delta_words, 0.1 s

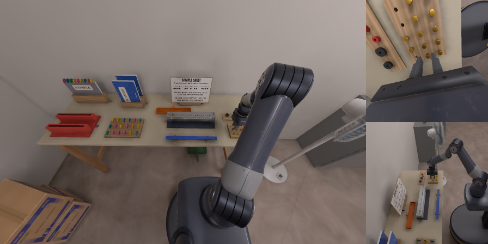R 345 658 477, 0 100 -1, -1 -1 -100, 24. Base. Head 0 52. Camera 723, 0 79 62, 100 0 0

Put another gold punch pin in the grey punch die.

R left 1 down 1 B500500500 E499500
